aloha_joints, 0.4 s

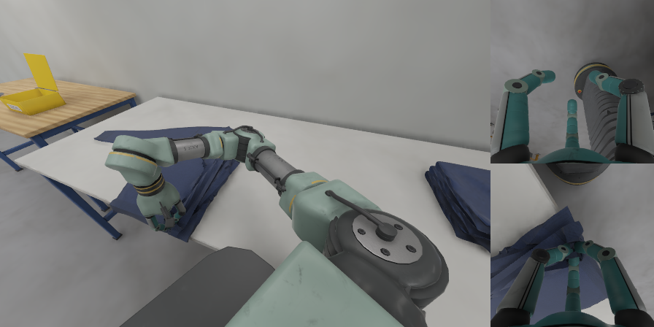R joints 79 21 -72 114 -145 136 162, 417 -53 51, 0 0 -100, 54 84 0, 2, tips 0 -6 147, 10 6 147, -6 7 146. L joints 125 56 -119 94 -106 109 -54, 486 378 158, 0 -1 -100, 61 -79 1, 60, tips 0 38 146, 33 -19 147, -32 -19 146. Torso joints 266. Base. Head -41 41. Camera 90 -53 490, 57 -49 -66, -65 -76 0
[2.184, 0.986, -2.076, 1.648, -1.852, 1.894, -0.943, 0.42, 0.000, 0.038, 0.146, 0.033, -0.019, 0.147, -0.032, -0.019, 0.146, 1.376, 0.367, -1.264, 1.991, -2.537, 2.367, 2.833, 0.02, 0.000, -0.006, 0.147, 0.010, 0.006, 0.147, -0.006, 0.007, 0.146, 0.266, 0.000, 0.000, 0.000, -0.708, 0.717]

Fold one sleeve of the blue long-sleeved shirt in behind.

[2.184, 0.986, -2.076, 1.648, -1.852, 1.894, -0.943, 0.42, 0.000, 0.038, 0.146, 0.033, -0.019, 0.147, -0.033, -0.019, 0.146, 1.361, 0.372, -1.267, 2.002, -2.545, 2.360, 2.840, 0.17, 0.000, 0.018, 0.130, -0.018, -0.010, 0.124, 0.020, -0.012, 0.123, 0.266, 0.000, 0.000, 0.000, -0.708, 0.717]
